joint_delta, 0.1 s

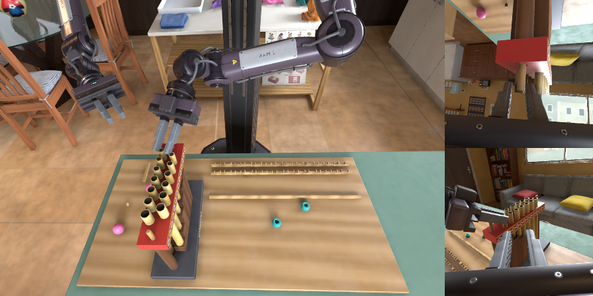R joints 48 64 -89 100 12 24 -121, 529 -115 287, 50 85 -17, 86 -50 0, 20. L joints 44 27 -91 101 49 -68 45, 558 29 253, 86 1 -51, -1 100 1, 18. Torso joints 909. Base. Camera 831 310 662, -59 -28 -76, -37 93 -5

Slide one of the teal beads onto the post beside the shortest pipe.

L502502501505501496498508 B500500500
